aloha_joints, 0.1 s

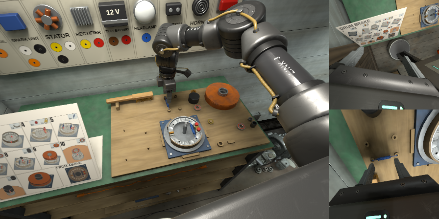R joints 96 15 -120 67 -66 16 59, 629 -202 83, 0 0 -100, -100 9 0, 56. L joints 0 138 35 118 -66 54 120, 373 343 496, 16 -15 -97, -55 -84 4, 110. Torso joints 737. Base. Head -18 50. Camera 123 -23 628, 61 -20 -77, -31 -95 0
[0.001, 2.408, 0.608, 2.062, -1.157, 0.946, 2.098, 1.00, 1.681, 0.254, -2.094, 1.172, -1.148, 0.285, 1.037, 0.51, 0.737, 0.000, 0.000, 0.000, -0.317, 0.879]

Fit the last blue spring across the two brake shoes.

[0.000, 2.408, 0.608, 2.061, -1.157, 0.946, 2.097, 1.00, 1.671, 0.253, -2.096, 1.165, -1.142, 0.281, 1.034, 0.51, 0.737, 0.000, 0.000, 0.000, -0.316, 0.879]
